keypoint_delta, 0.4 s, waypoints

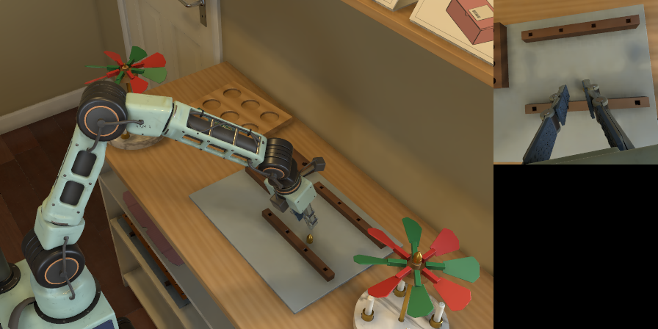R 123 1076 1011, 28 92 28, 70 1 -71, 28. Base. Camera 2019, -1 67 75, 100 2 0

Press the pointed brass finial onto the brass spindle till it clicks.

R510514491504499499503498498 B500500500
